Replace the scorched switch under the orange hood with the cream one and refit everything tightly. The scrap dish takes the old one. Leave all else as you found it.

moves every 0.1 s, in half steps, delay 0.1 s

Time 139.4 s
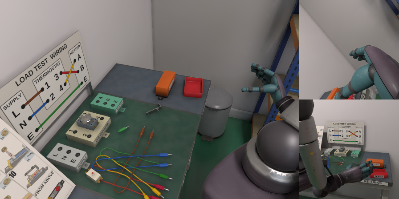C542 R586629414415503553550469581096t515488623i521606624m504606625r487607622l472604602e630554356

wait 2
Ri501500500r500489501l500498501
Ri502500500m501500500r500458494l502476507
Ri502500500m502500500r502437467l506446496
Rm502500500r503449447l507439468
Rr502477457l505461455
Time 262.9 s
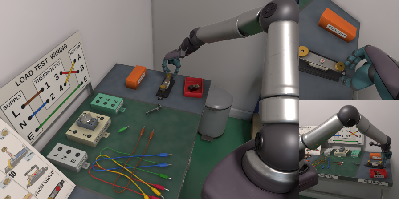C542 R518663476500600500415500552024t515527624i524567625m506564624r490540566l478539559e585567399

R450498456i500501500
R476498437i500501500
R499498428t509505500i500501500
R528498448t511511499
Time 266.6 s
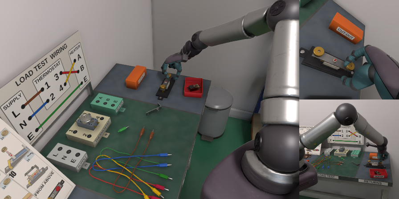C542 R518664468499600498413500549028t516527624i526563624m508578627r490540566l478539559e589565397

R466498531i497502501m498482494
R448498468i499499500m500501501
R462494442m501508504
R483498432m501510504
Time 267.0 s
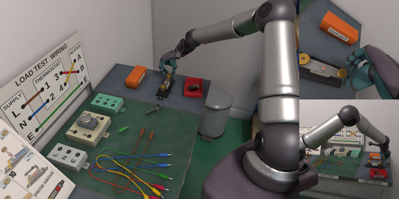C542 R514664473500600500415500552025t510524625i524567626m505559623r490540566l478539559e583566400

R514500438t507506500
R561502456m500502500
R583502486t500501500
R579502520
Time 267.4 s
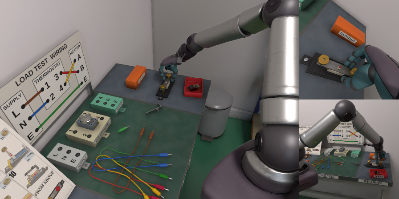C542 R515664464500600500415500552025t516527625i523567626m506568626r490540566l478539559e585561396

R549504556m498488497
R511504585m496479496
R481502585m493472495
R464498563i499505501m496472493
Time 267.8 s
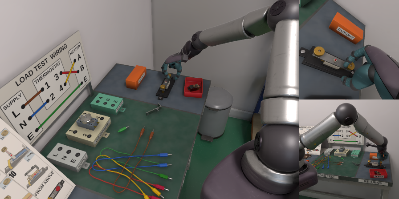C542 R519664468499600498413500549028t515527625i526559624m508580628r490540566l478539559e589565397

R463494539i498510502m498479492
R455502479m500497499
R463496444i499500500m501508503
R483496432i500499500m501510504
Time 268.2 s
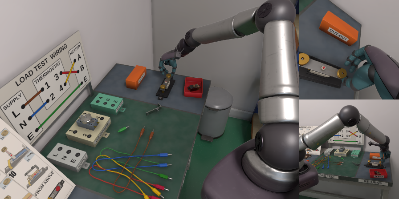C542 R515664475500600500414500552022t513525625i524568625m505556621r490540566l478539559e583567400

R514500436t508505499m501507502
R561502454
R583504486t501501500
R579502520
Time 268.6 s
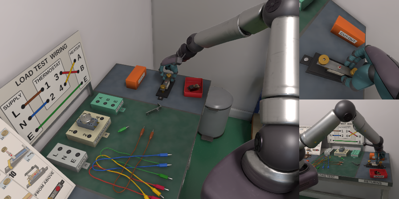C542 R516663464500600501414500552028t516527624i524568626m507573627r490540566l478539559e585561396

R549504556m498487498
R511504585t499500500m496479496
R481502587m492475495
R464498563i499504501m495472493
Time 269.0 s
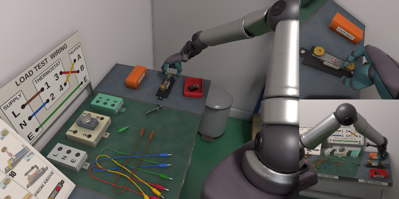C542 R519664468499600498413500548028t515527624i526559624m509580628r490540566l478539559e590565397

R473494542i497509502m497478493
R479498478i498500500m499499500
R495492460i499499500m501508503
R506494467m501510504
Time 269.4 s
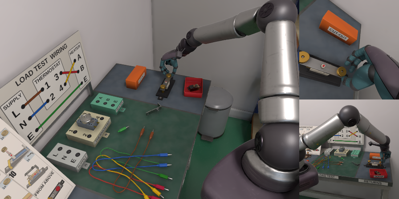C542 R516664475500600500414500552020t515527624i523568626m505556622r490540566l478539559e584567400

Rm501506502
R501500496
hold
hold
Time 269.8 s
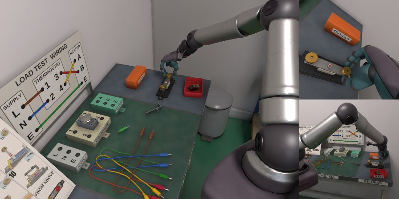C542 R516663471500600500415500552025t515527624i523567626m506566626r490540566l478539559e584564398

R492502483
R488504469
R499504458
R519502459
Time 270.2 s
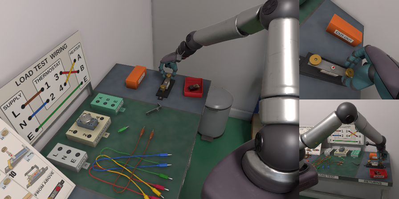C542 R514664468500600500415500552025t515527624i523567626m506567626r490540566l478539559e584563397

R539502471
R549502486
R551502502m499493497
R550504514m498487496
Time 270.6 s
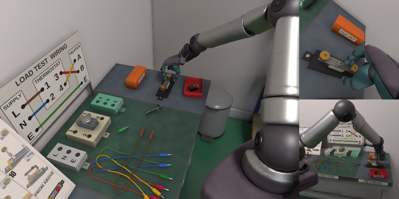C542 R518663463499600501414499551034t515527624i524574627m508579628r490540566l478539559e588561395

R544504529i499490498m497481495
R539504541i498486497m496476494
R531504553i498483496m495473493
R522504562i497482496m494471492
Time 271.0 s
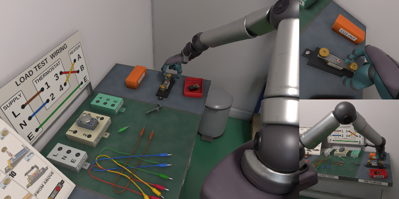C542 R519663465498600499413499549038t515527624i526576627m512583628r490540566l478539559e591563396

R508502560m494467490
R495500555i495489497m498467489
R482498551i494491498m499472489
R466500516i495486497m500495498
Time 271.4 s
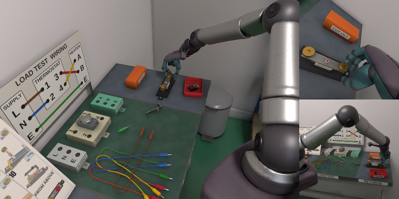C542 R520664474500600500414500551018t515527624i525567625m505553619r490540566l478539559e588567399

R449494476i498498500m501513506
R456494455i501506502m502517508
R479498442i502508502m501513505
R496502438t506503500i502506502
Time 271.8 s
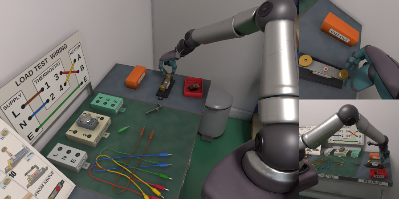C542 R513663472500600500415500552025t509522625i523562624m506563624r490540566l478539559e582566399

R518502449t507507500
R540502467t502503499
R550502482t500501500i500501500
R552500493t499499500
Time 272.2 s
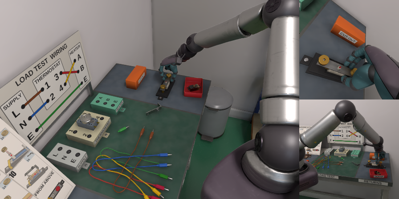C542 R515664464500600500415500552025t516528624i524566626m506570626r490540566l478539559e585561396

R551502506m500493498
R551504518i499495499m499487497
R542506531m497481496
R536506542m496475495
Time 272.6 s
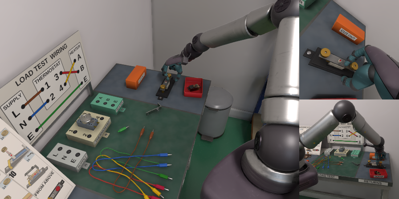C542 R520663463499600500413499550034t515527624i524567626m511585628r490540566l478539559e590562395

R527506553m493471493
R518504560m491469492
R504502562i500501500m491464490
R493498559m497464488
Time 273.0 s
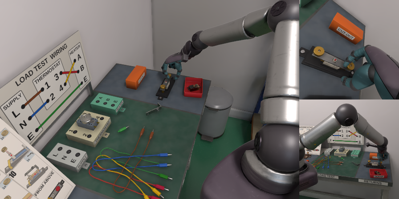C542 R519664468499600498412500548029t515526624i526561624m506580628r490540566l478539559e590565397

R481496555i497508502m499466487
R479496541i495507501m500473487
R470498486i498500500m501507503
R487490463i500499500m501519509
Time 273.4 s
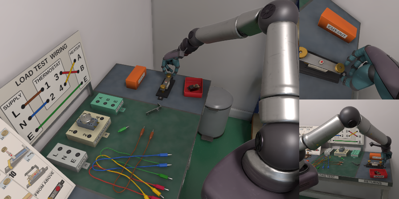C542 R518664476500600500414500552016t515527624i523569626m505546616r490540566l478539559e585568400

R504494465i501498500m501519509
R505496479m501511504
hold
hold
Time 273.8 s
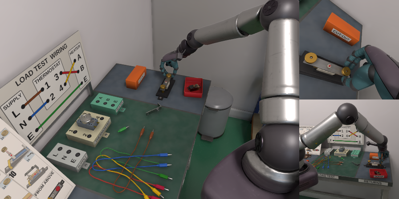C542 R516663471500600500415500552025t515526624i524567626m506566625r490540566l478539559e584564398

hold
hold
R500488498t500489500i500511500m500511500
R496476499502500500500t500477500i500522500m500523500
R480458499507498495500t500476500i500524500m500524500
